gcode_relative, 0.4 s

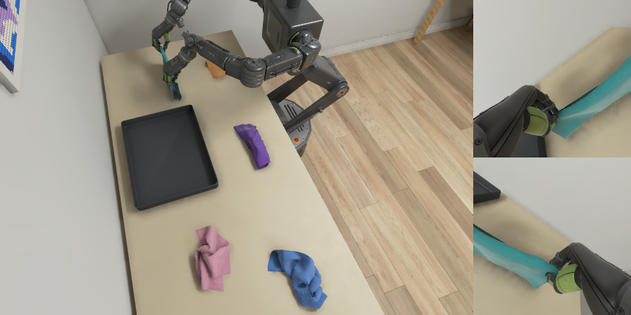R 622 -173 887, 9 6 -99, 100 0 9, 0, tips 17 43 122, 20 58 125, 4 57 124, -13 52 122, -27 55 109. L 622 57 889, 11 -3 -99, -99 0 -10, 0, tips 17 -44 122, 21 -59 125, 5 -57 125, -12 -54 122, -28 -55 109. Base. Camera 675 1098 1835, -18 -49 -85, -94 33 0

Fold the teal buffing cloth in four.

T1 G91 G1 X-20.1 Y1.1 Z-19.1 A0.6 B-3.1 C-0.1 S0.0
T2 G91 G1 X-18.7 Y-0.8 Z-18.9 A-0.1 B-3.5 C0.1 S0.0
